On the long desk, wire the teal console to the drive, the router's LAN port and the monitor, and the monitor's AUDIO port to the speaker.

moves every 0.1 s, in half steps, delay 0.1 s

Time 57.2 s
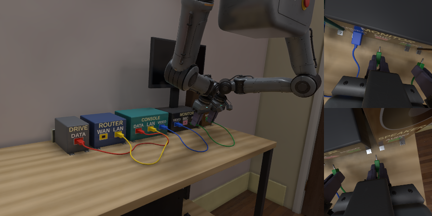C511 R570578561479594527578500562012e650514491 L546578541476594525572500569012e517510448

R491506507500494500500
R498502500500498500500 L498502502
hold
L500500500
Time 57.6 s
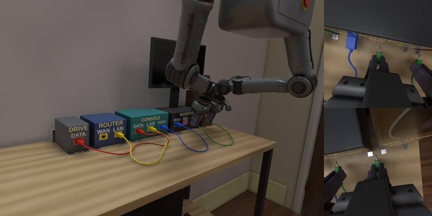C511 R568579563477594526575500566012e648514493 L546579543477594526575500566012e517509451

hold
hold
L500500500e493496507
Le486492514
Le485488518
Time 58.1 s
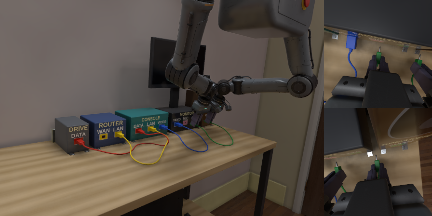C511 R569579563478594526575500566012e648514493 L546579543477594526575500566012e517508451

Le487486518
Le489484523
Le488482525
Le491484521
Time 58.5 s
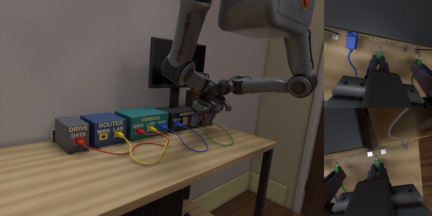C511 R568579563478594526575500566012e648514493 L546579543477594526575500566012e513505455

hold
hold
hold
B500496500
